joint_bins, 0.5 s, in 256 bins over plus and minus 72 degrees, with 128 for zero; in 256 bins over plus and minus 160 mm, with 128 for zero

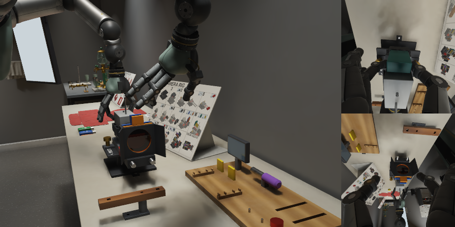R joints 126 76 -126 107 -71 31 -55, 456 -350 279, 0 47 -88, -100 0 0, 79, tips 0 -49 145, 23 101 131, 0 48 147, -23 102 129. L joints 108 18 -125 107 -56 8 -13, 478 80 159, 0 -2 -100, 99 -17 0, 42, tips 0 33 144, 23 -78 145, 0 -27 146, -23 -78 145. Torso joints 879. Base. Camera 72 -1022 406, 48 85 -21, 86 -50 -5

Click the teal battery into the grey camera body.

128 127 128 127 128 128 128 161 128 128 128 128 128 128 128 128 128 128 128 128 126 127 127 126 129 127 127 56 128 128 128 128 128 128 128 128 128 128 128 128 128 128 128 128
